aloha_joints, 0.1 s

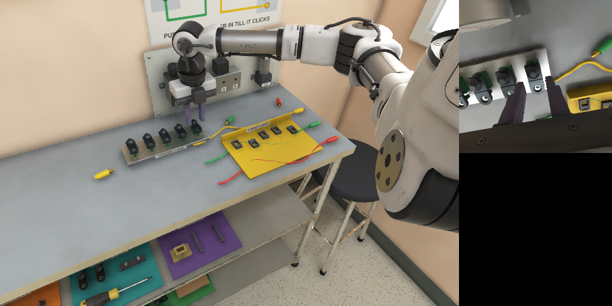R joints 31 84 -95 91 -97 85 -131, 774 135 68, 0 -1 -100, 20 -98 1, 30. Torso joints 690. Base. Camera 134 255 561, 68 -24 -69, -30 -95 3
[0.548, 1.459, -1.661, 1.584, -1.690, 1.486, -2.293, 0.27, 0.690, 0.000, 0.000, 0.000]

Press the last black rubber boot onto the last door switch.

[0.516, 1.502, -1.620, 1.593, -1.643, 1.528, -2.260, 0.54, 0.690, 0.000, 0.000, 0.000]
